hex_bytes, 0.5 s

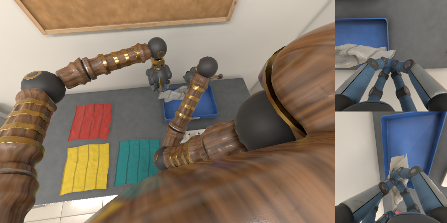R 147 707 509, -4 93 36, -64 25 -72, 0, tips 0 11 173, 14 -1 172, 0 30 176, -14 1 171. L -44 707 490, 0 100 0, -63 0 -77, 0, tips 0 9 179, 11 1 179, 1 -10 181, -8 -1 183. Base. Head -28 64. Camera 1761, 0 90 43, 100 0 0

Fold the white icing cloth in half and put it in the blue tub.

AF76807F5800800800FFF800800800800800800800800800800800800AEF67F8597F97FC800FFF800800800800800800800800800800800800800800800800800
